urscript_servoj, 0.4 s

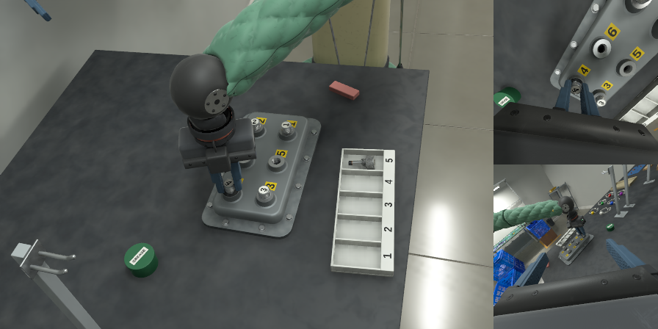R joints 18 24 2 103 -96 71 -34, 814 -272 285, 47 84 -27, 80 -54 -27, 110. L joints 73 13 -93 48 -98 73 -119, 997 69 65, 0 0 -100, -41 91 0, 19. Torso joints 835. Camera 1469 387 718, -58 -34 -74, -35 92 -15
servoj([0.3098, 0.4147, 0.0305, 1.8003, -1.6816, 1.2344, -0.5888]) # right
rq_move(0) # right
servoj([1.2723, 0.2268, -1.6216, 0.8400, -1.7169, 1.2796, -2.0770]) # left
rq_move(212) # left
set_torso([0.835])

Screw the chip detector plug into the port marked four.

servoj([1.2810, 0.2233, -1.6430, 0.8337, -1.6954, 1.2741, -2.8965]) # left
rq_move(255) # left
